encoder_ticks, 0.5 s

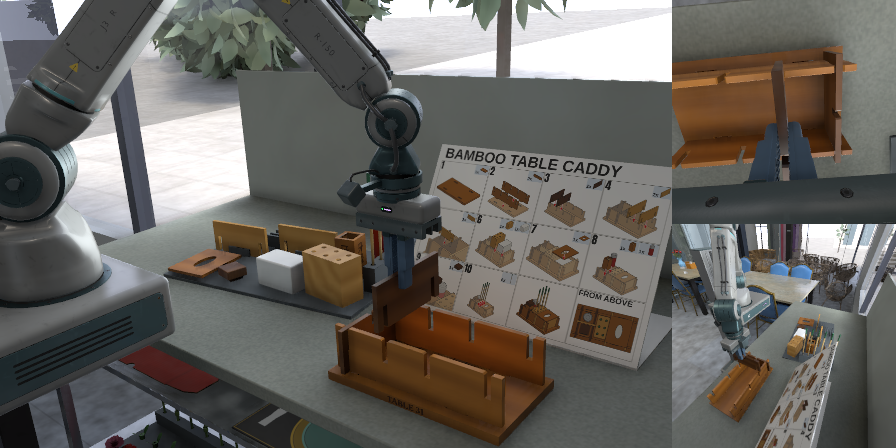R joints 39 35 -13 108 12 39 -59, 383 -368 962, -1 0 -100, -1 100 0, 7. Torso joints 598. Base. Camera -325 -913 1345, 69 65 -32, 66 -75 -7
2487,2449,1902,3274,2181,2488,1378,7,598,0,0,2048

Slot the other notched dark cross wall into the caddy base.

2490,2457,1905,3276,2181,2472,1372,0,598,0,0,2048
